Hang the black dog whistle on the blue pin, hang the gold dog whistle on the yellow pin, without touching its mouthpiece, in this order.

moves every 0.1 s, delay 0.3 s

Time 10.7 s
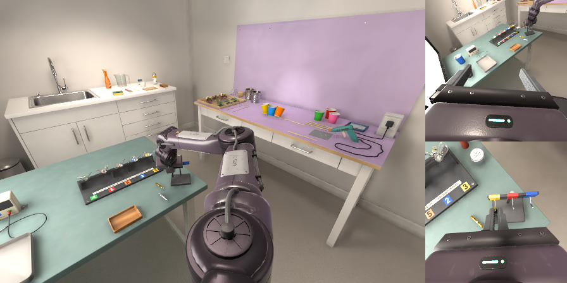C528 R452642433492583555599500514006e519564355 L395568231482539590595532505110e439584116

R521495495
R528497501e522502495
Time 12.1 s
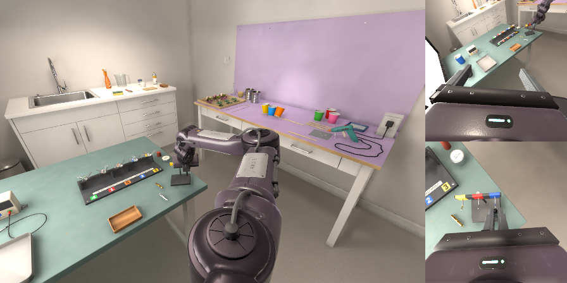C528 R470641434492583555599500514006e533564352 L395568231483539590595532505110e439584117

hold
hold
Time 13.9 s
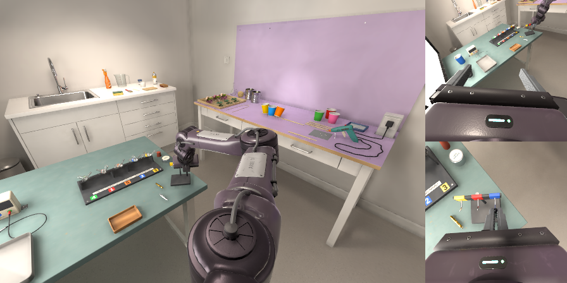C528 R470642435492583555599500514006e533564352 L395568231482539590595532505110e439584117

R500501503505500501500
R500501504508500501500
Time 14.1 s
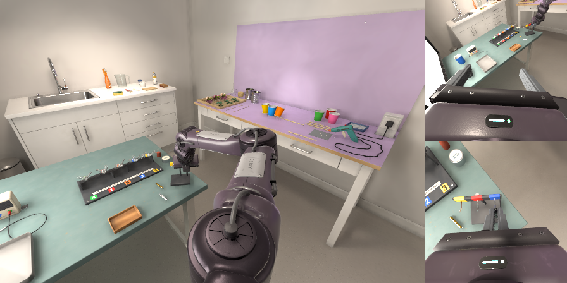C528 R470643435492583555599500514007e532564352 L395568231482539590595532505110e439584117

R500500504510500502500
R500499504510500502500
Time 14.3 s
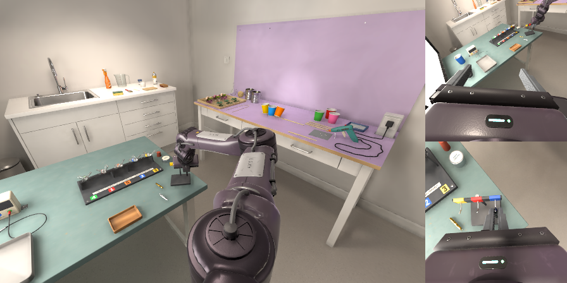C528 R470643436492582557599500514007e532564352 L395568231482539590595532505110e439584117

R500499503508500502500
R500499501505500501500
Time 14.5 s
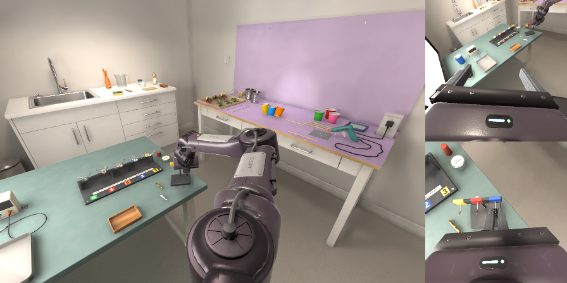C528 R469644438491578562599500514007e533564352 L395568231483539590595532505110e439584117

hold
R501499499501500500500
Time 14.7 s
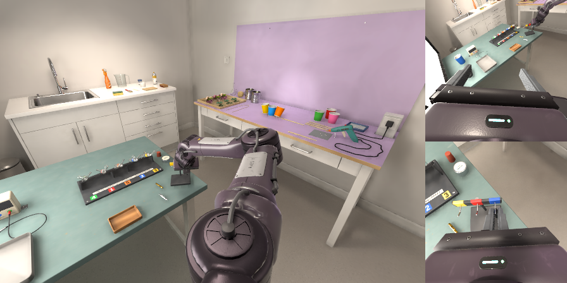C528 R469644439490573567599500514007e534564351 L395568231482539590595532505110e438584117

hold
hold
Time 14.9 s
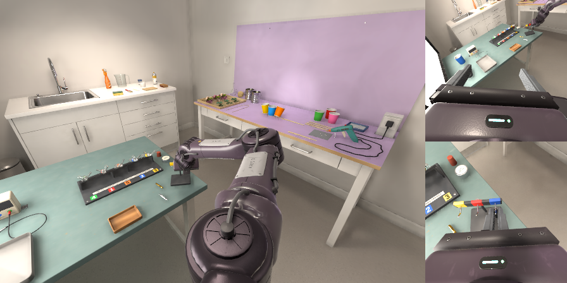C528 R469644439490571570599501514007e535563351 L395568231482539590595532505110e438584117

R501498499500500500515
hold
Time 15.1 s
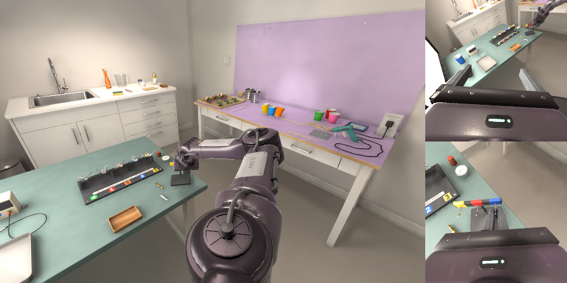C528 R469644439490571570599501514007e535563351 L395568231482539590595532505110e439584117

hold
R500499499
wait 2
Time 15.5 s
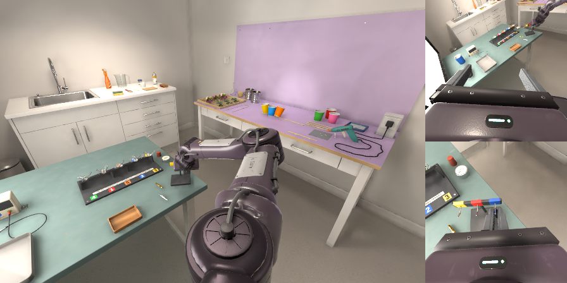C528 R469644439490571570599501514007e535563351 L395568231482539590595532505110e439584117

hold
hold
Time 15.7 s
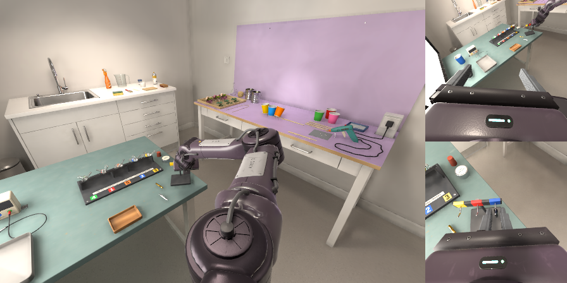C528 R469644439490571570599501514022e535563351 L395568231482539590595532505110e438584117

hold
R502497495
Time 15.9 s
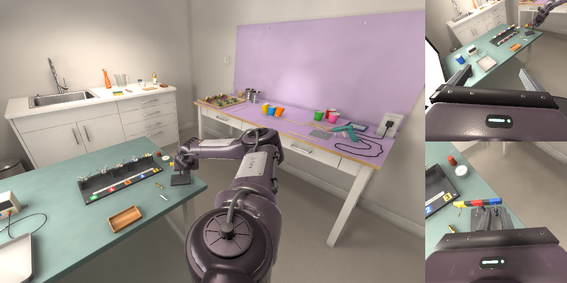C528 R469644439490571570599501514022e535563351 L395568231482539590595532505110e439584117

R502495489
R504492480
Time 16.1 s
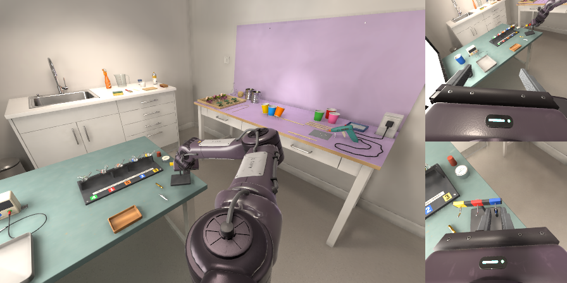C528 R469644439490571570599501514022e535563351 L395568231482539590595532505110e438584117

R503491472500498500508e519502492
R495492470499489500500
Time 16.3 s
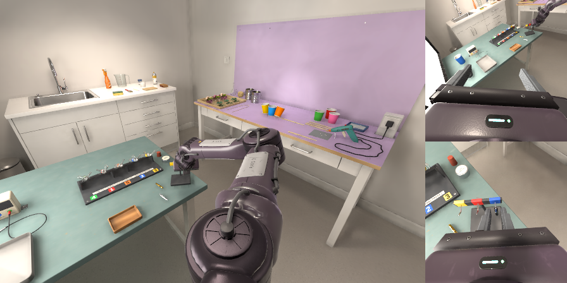C528 R469643438490571570599501514022e535563351 L395568231483539590595532505110e439584117

R484495473498480499500
R468499479498473499500
